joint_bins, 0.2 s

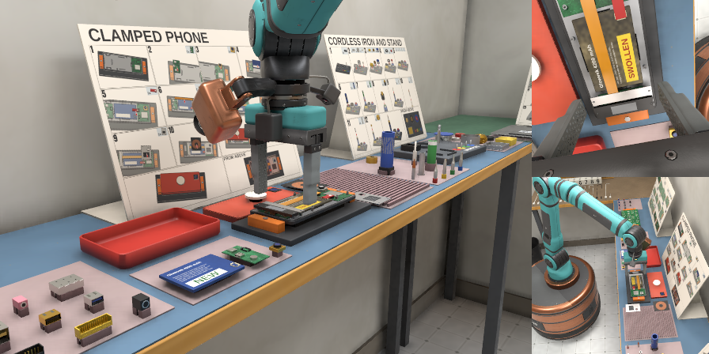R joints 51 9 100 0 71 -129, 490 -522 57, 0 0 -100, -98 20 0, 79. Camera 179 99 248, 47 -85 -24, -88 -48 -1

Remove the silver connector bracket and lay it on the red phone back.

128 129 130 128 125 128 183
